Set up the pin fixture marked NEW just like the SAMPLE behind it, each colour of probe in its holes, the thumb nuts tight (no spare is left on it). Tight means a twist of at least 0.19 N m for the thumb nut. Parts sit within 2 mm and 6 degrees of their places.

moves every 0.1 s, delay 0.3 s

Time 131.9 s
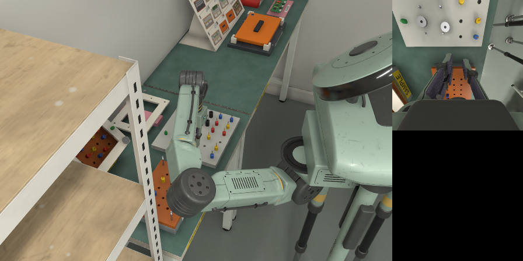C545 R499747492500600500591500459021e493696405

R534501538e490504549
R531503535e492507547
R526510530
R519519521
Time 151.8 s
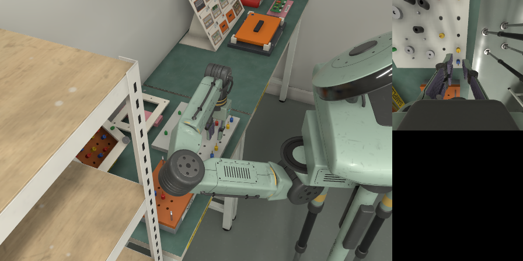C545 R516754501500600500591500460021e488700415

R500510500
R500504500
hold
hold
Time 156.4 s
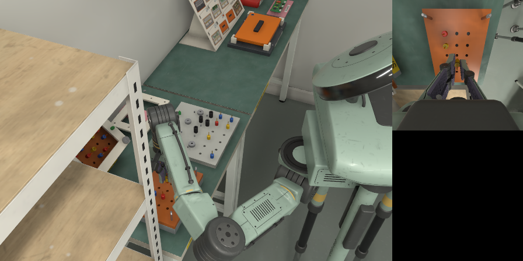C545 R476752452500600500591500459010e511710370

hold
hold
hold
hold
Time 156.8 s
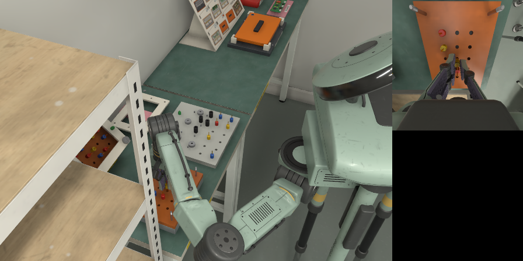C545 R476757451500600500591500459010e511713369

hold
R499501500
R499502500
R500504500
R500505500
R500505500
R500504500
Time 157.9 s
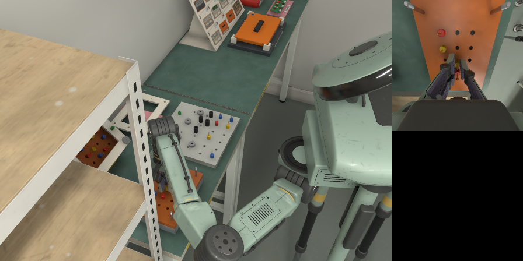C545 R476760451500600500591500459010e511714369

hold
hold
R500501500500500500511
hold
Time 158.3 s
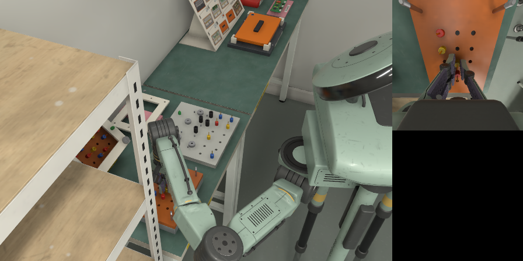C545 R475762451500600500591500459010e510715369

hold
hold
R500499500
R500494500
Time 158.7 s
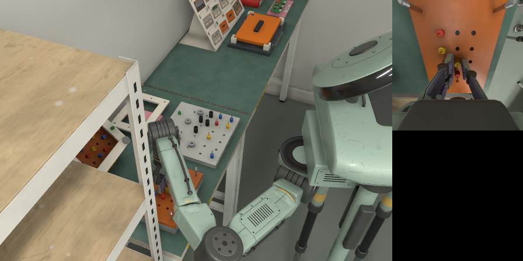C545 R475762451500600500591500459021e510715369

R501486500e501490502
R501475501e501484504
R503467504e500481506
R512471514e496482510
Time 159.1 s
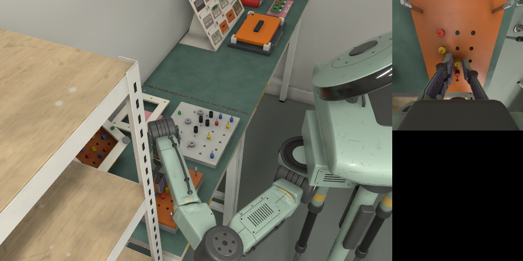C545 R476759451500600500591500459021e511714369

R523481526e491483515
R531492535e487485519
R534497538e485485523
R534500539e484486525
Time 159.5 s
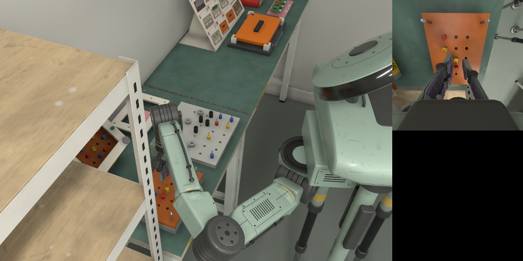C545 R481748457500600500591500459021e509706373

R535500539e484485529
R534500539e484485532
R534501538
R532503536e479499537
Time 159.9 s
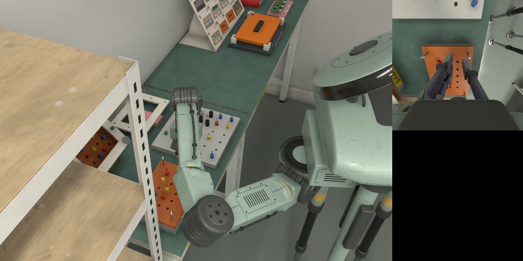C545 R495747473499600500591501459021e503700384

R529507533e478506536
R522515526
R515523517
R508528509
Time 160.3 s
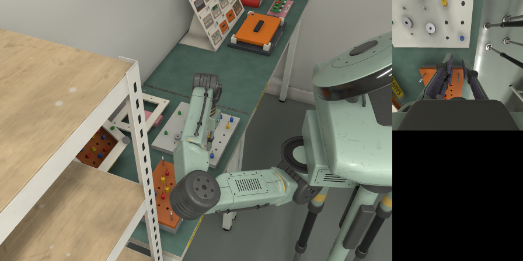C545 R508749488499600500591500459021e495697399

R503527503
R500521501
R500513500
R500506500
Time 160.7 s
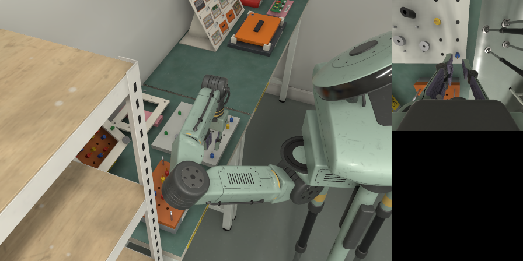C545 R513759492500600500591500460021e491701405

hold
R500500500
hold
hold
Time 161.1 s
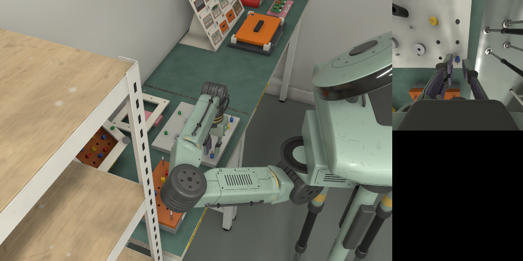C545 R513763493500600500591500459021e490703405

R500506500e501498500
R501512500
R500513499
R500511500
R500506500
hold
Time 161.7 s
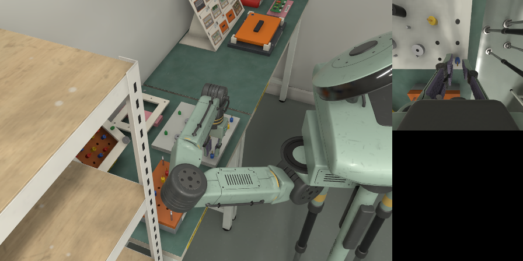C545 R513766492500600500591500459021e490703405

hold
R500500500500500500479
hold
hold
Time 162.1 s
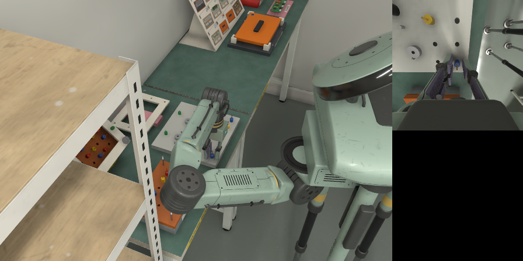C545 R513768492500600500591500459021e490704405

hold
hold
hold
hold
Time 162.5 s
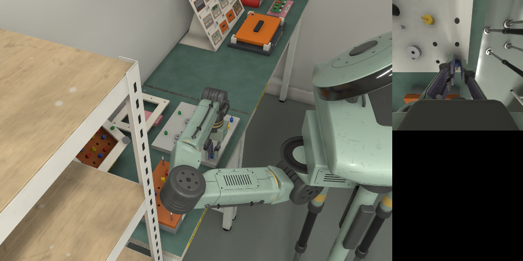C545 R513768492500600500591500459011e490704405

hold
hold
hold
R500493500
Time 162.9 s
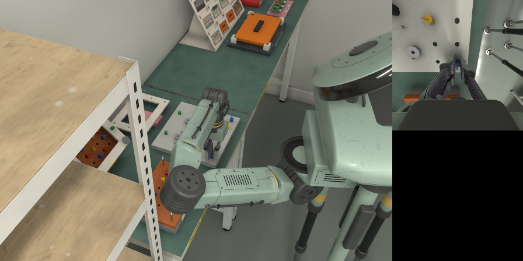C545 R513768492500600500591500459010e490704405

R500485500
R500472500
R499462499e507484499
R495458496e509483495
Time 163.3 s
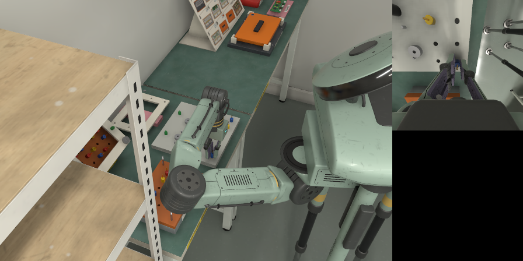C545 R513765492500600500591500459010e490703405

R489460491e509488490
R478470481e510498480
R468482471e511507471
R461493465e512514466
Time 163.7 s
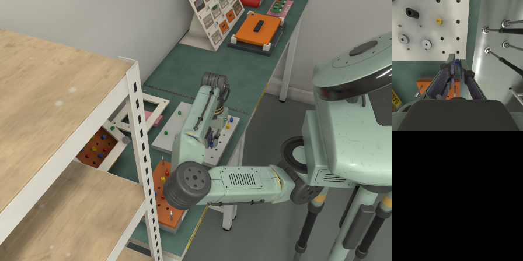C545 R511749491500600501591501459010e494697402

R459498463
R461501464
R463503467e512512476
R469510473e515500480
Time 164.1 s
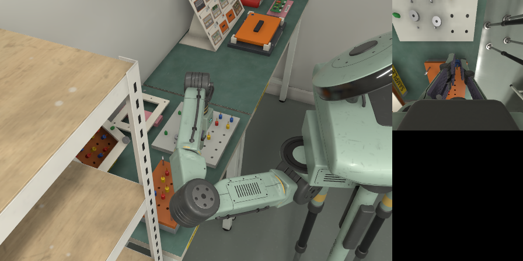C545 R496744478501600501591500459010e498702389

R478518480e514496484
R488524489e507503490
R494527495e501511494
R498522499e499510497
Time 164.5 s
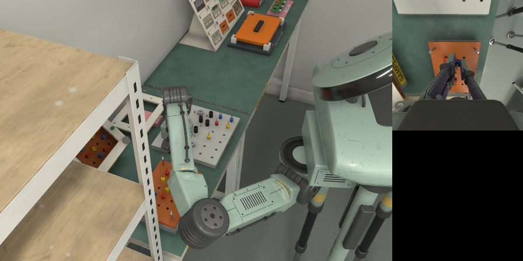C545 R483748466501600500591500460010e504705380

R500514500
R501506500
hold
R500500500
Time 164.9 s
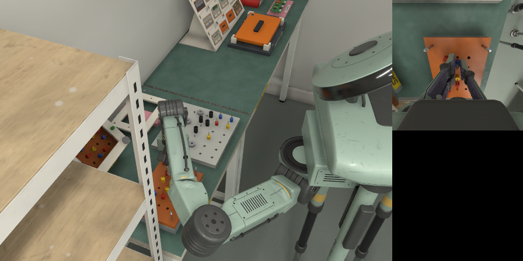C545 R482757465500600500591500459010e504708378

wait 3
R500501500
R500502500
R500504500
R500505500
R500505500
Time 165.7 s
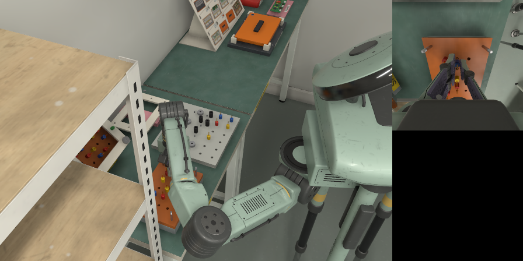C545 R482757465500600500591500459010e504709378

R500505500
R500505500
R500505500
R500505500
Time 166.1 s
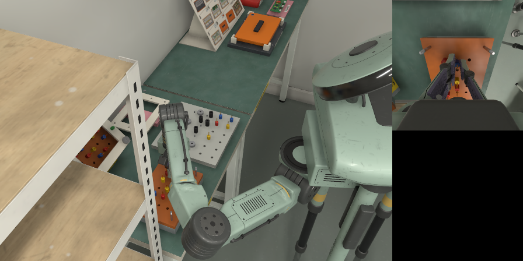C545 R482759465500600500591500459010e504710378

R500504500
R500502500
hold
hold
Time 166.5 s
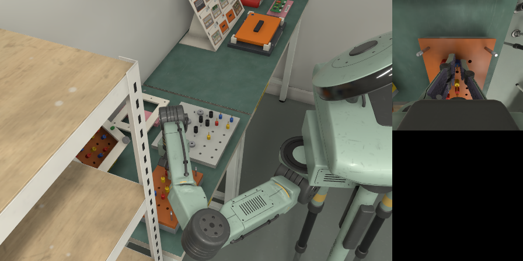C545 R482761465500600500591500459010e503711378

R500501500500500500511
hold
hold
hold
R500496500
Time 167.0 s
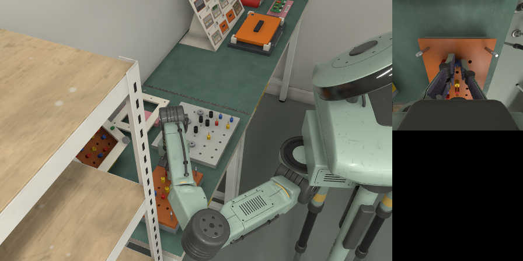C545 R482762465500600500591500459018e503711378

R500490500
R500480501
R501470502e502482505
R506468511
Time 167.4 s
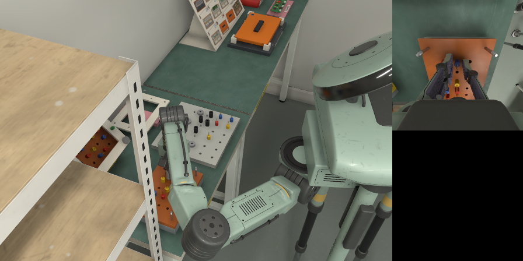C545 R482760465500600500591500459021e503711378

R515477525
R521488538
R525496545e483483537
R526499547e483483541
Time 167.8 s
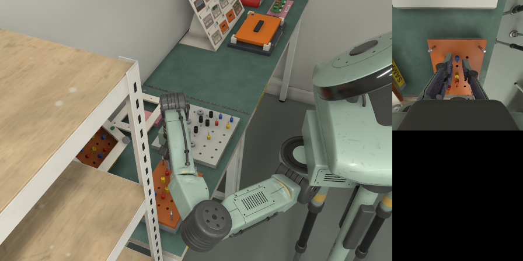C545 R485749470500600500591500459021e502704383

R526500546e484486542
R526500547e480497546
R527501547e479505549
R526501546
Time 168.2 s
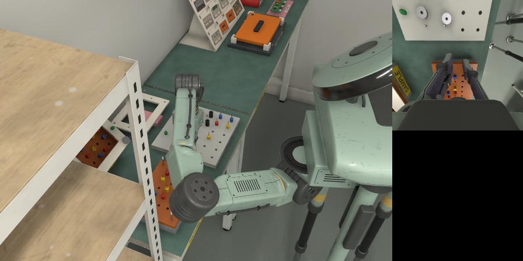C545 R495747489500600500591500459021e495697399

R523503541
R520509535
R515519527e490514531
R509526516e489525520
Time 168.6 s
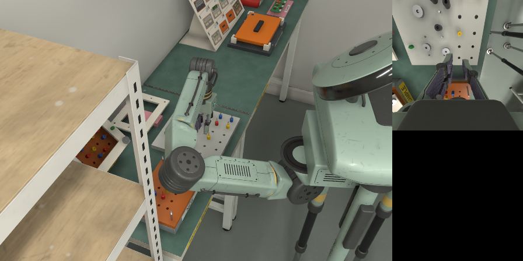C545 R506748507500600500591500459021e489697419

R504530507
R501526502
R500518500
R500510500
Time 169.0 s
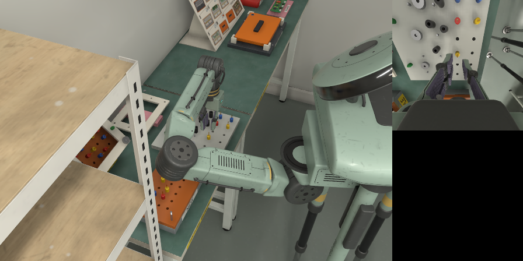C545 R510758515500600500591500459021e485704429

hold
hold
hold
hold
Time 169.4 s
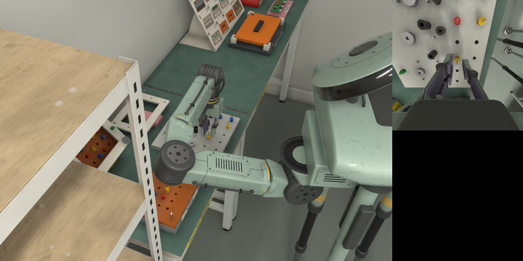C545 R510763515500600500591500459021e484707429

hold
R500506500
R500512500
R500514500
R501511500
R501506500
R500502500
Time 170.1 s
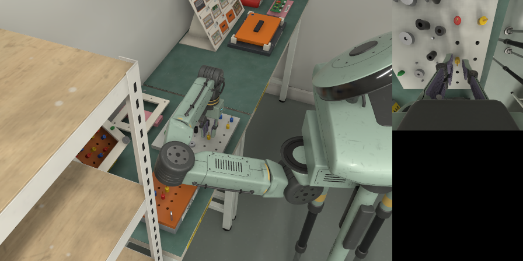C545 R510766515500600500591500459021e484709429

hold
R500500500500500500479
R500500500
hold
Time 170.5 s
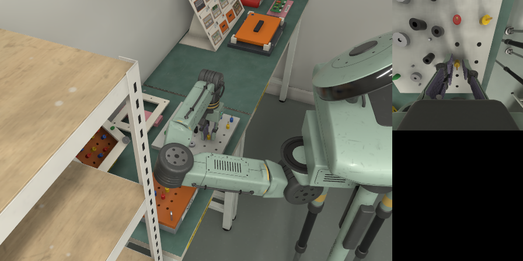C545 R511768515500600500591500459021e483710429

hold
hold
hold
hold
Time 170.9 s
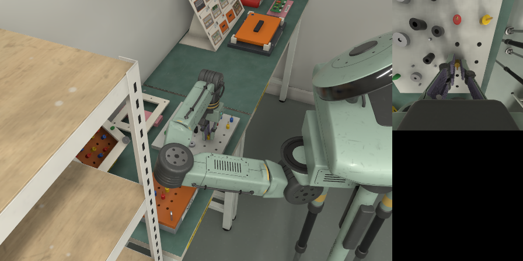C545 R511768515500600500591500459011e483710429

hold
hold
hold
R500493500e502493500
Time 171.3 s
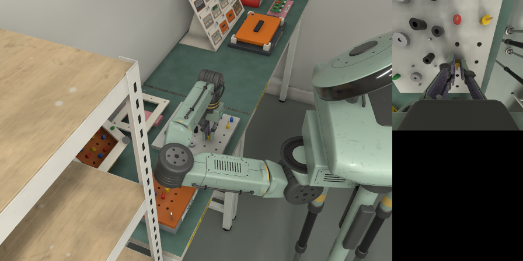C545 R511768515500600500591500459010e483710429

R500484500
R500471500
R500463499
R497457494e507480496
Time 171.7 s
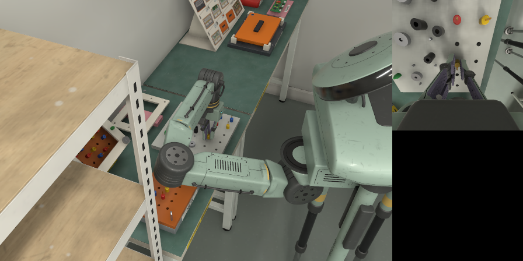C545 R510765515500600500591500459010e484707429

R494459487e507482487
R489470473e507491473
R483483460e507501459
R480493452e508508452
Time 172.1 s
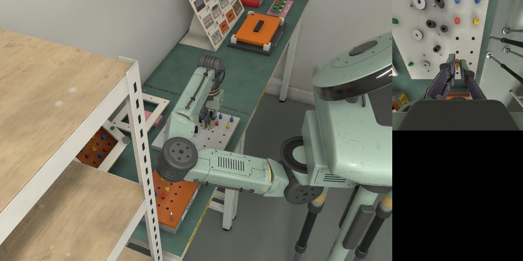C545 R509749513500600501591501459010e486701426

R479498450e510512450
R479501448e514513449
R479501448e524500447
R478500448e528498448
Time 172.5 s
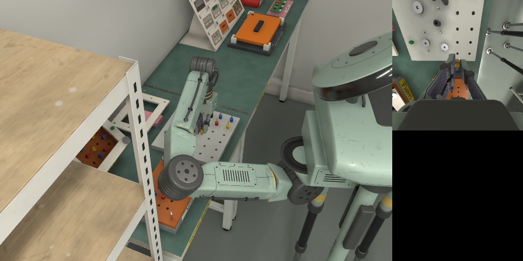C545 R502744495500600501591501459010e490703407

R478500447e532497451
R478501448e533498455
R479500448e533501460
R479500448e537496463
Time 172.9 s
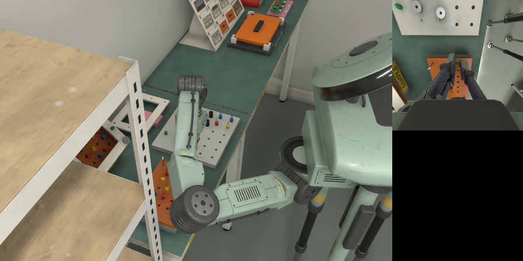C545 R493744473500600501591500459010e500704385

R479500448e535499468
R480500452e530502474
R482503456e530497479
R485510465e524498484
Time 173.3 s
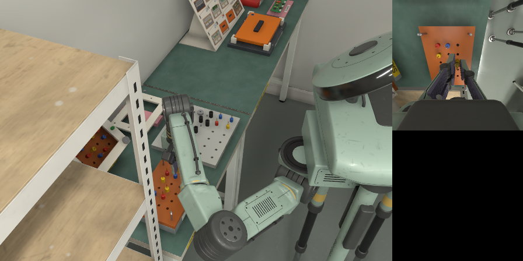C545 R484744451500600501591500459010e515704369

R489516474e516504488
R494524485
R497527493
R499522499
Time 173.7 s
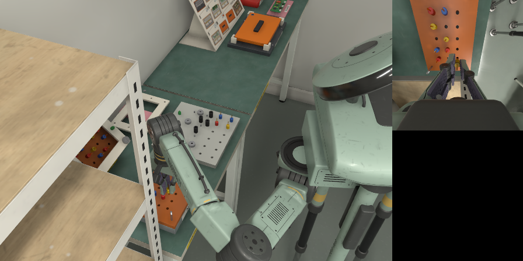C545 R477748436500600500591500459010e525705361

R500514500
R500506501
R500502500
hold
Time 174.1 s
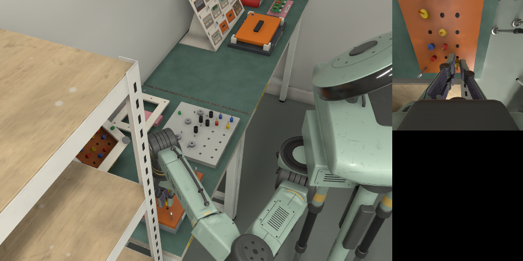C545 R476757435500600500591500459010e525710360

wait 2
R500501500
hold
R501502500
R501504500
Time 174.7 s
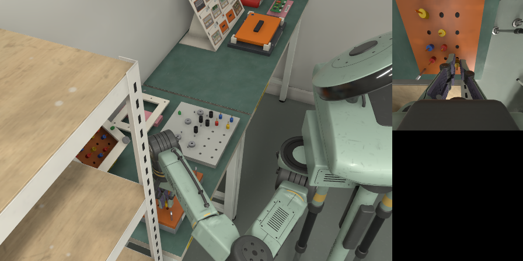C545 R476757435500600500591500459010e525710359

R500505500
R500505500
R500505500
R500505500e501498500
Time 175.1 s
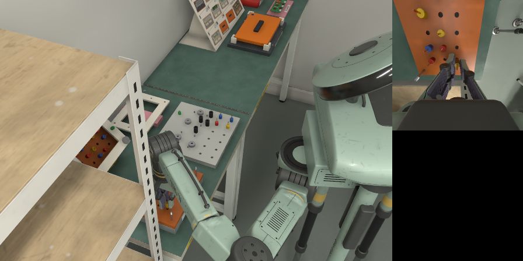C545 R477759435500600500591500459010e525711359

R500505500e501498500
R500505500
R500504500
hold
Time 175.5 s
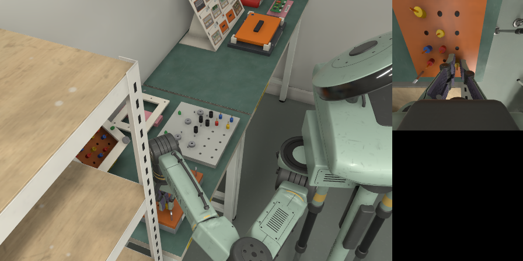C545 R477761435500600500591500459010e525711359

hold
R500501500500500500511
hold
hold
hold
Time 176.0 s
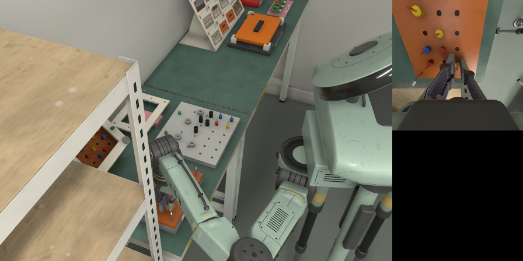C545 R477762435500600500591500459010e525712359

hold
hold
R500496500
R500490500
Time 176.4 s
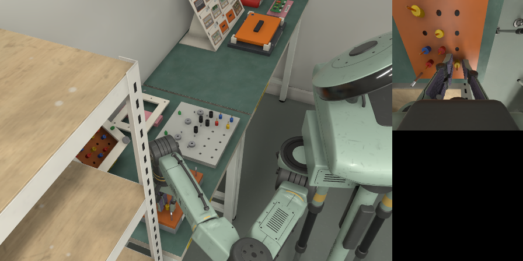C545 R477762435500600500591500459021e525712359

R500479501
R501468503
R506467513e495480510
R512478529e488479515
R517489542e480481521
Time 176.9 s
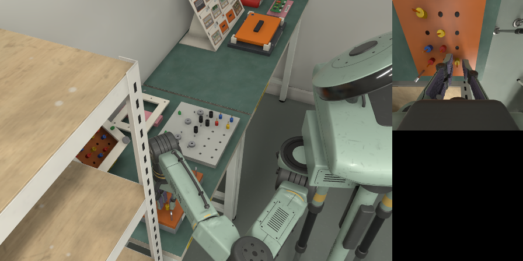C545 R477756435500600500591500459021e525708360

R520496549e475484525
R522500551e474484529
R521501551e474484532
R521500550e469494534
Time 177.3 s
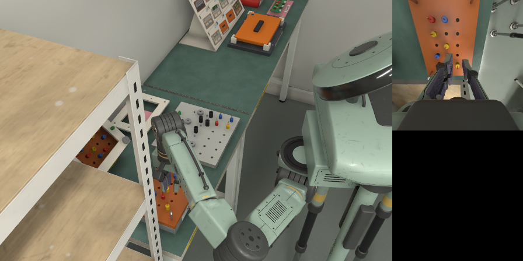C545 R482747448500600500591500459021e518700368

R521500551e465502539
R521500550e468501541
R521500551e467505546
R521500550e471502548
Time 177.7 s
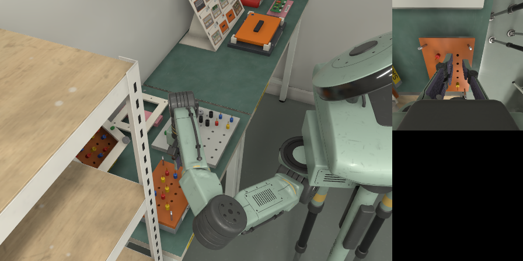C545 R491747469500600500591500459021e505697383

R521501551e476499551
R521500551e477504555
R521500551e481505555
R521501551e488498555
